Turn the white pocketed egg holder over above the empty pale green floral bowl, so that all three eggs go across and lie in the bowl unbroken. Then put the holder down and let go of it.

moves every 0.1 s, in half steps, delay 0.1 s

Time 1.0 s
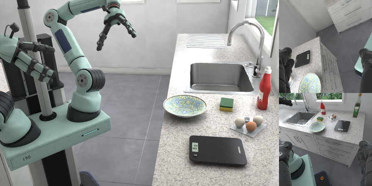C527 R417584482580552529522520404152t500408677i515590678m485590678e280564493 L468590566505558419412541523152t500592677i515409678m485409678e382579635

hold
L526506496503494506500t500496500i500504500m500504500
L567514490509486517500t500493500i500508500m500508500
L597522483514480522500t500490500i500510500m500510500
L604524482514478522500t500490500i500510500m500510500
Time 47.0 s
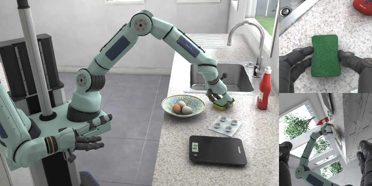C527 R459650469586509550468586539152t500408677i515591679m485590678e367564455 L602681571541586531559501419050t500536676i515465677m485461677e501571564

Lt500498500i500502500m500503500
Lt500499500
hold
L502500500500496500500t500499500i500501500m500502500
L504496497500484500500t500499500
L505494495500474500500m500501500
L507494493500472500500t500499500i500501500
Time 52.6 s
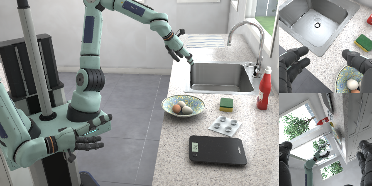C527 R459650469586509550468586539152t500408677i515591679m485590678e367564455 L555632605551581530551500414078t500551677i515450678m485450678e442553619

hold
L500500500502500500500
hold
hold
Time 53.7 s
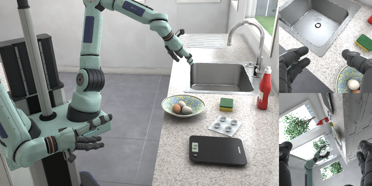C527 R459650469586509550468586539152t500408677i515591679m485590678e367564455 L555632606551581531551501414078t500551677i515450678m485450678e442553620

done
